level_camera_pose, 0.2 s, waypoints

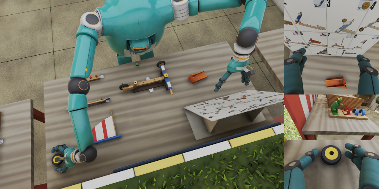R -434 891 25, -84 53 -8, -19 -16 97, 68, tips 0 -43 146, 12 42 147, -12 42 147. L 422 709 350, 11 91 -41, -96 0 -26, 126, tips 0 75 145, 12 -74 147, -12 -74 147. Base. Camera 1715, 0 92 39, 100 0 0
R392723256416553492481484597068t500500500i500500500m500500500 L605677337511591459404500474126t500500500i500500500m500500500 B500500500

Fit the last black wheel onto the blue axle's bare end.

R392724256416553492481484597068
